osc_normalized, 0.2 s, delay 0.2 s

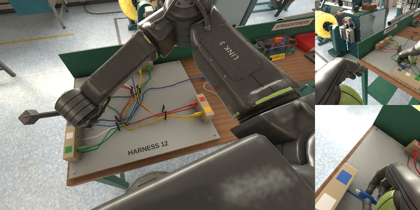R 379 103 37, -10 16 -98, 99 -8 -12, 0, tips 18 36 106, 19 56 108, 7 45 63, -10 43 56, -22 42 51. L 395 457 258, -34 -51 -79, -77 64 -8, 96, tips 15 12 123, 21 -106 124, 4 -106 125, -13 -107 122, -28 -104 102. Base. Head -23 57. Camera 87 -24 486, 51 -22 -84, -39 -92 0

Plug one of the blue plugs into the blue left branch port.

[0.016, 0.042, -0.012, -0.021, -0.004, -0.013, 1.00, 0.000, 0.000, 0.000, 0.000, 0.000, 0.000, 0.000, 0.000, 0.000, 0.000, 0.000, 0.000, 0.000, 0.000, 0.000, 0.000, 0.000, 0.000, 0.000, 0.000, 0.000, -1.00, 0.000, 0.000, 0.000, 0.000, 0.000, 0.000, 0.000, 0.000, 0.000, 0.000, 0.000, 0.000, 0.000, 0.000, 0.000, 0.000, 0.000, 0.000, 0.000, 0.000]
